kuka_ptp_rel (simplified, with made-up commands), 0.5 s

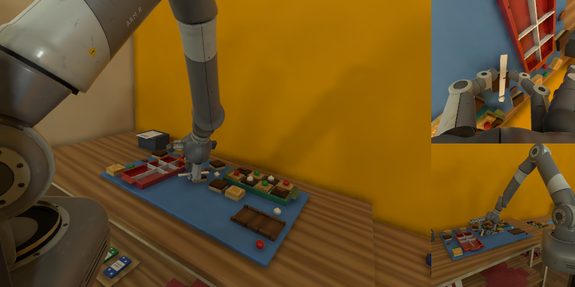R joints 50 34 18 116 40 22 -102, 587 -229 63, 47 16 -87, 83 27 49, 22, tips 0 -24 176, 30 125 156, 0 21 178, -30 124 157. Torso joints 710. Base. Camera -200 -232 437, 94 -10 -32, -8 -99 9

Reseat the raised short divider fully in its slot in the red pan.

PTP_REL {A1 0.88, A2 2.51, A3 1.94, A4 -0.69, A5 1.68, A6 -2.85, A7 -1.01}
GRIP(21.8)
